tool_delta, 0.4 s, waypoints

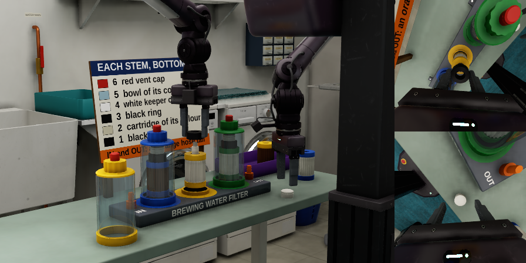R 240 386 1566, 0 100 0, -27 0 96, 70. L -7 250 1505, 0 100 0, 94 0 -34, 42. Base. Camera 1218, 0 16 99, 100 0 0

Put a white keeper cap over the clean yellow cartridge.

R498499524500500500500 L500500515500500499490 B500500500
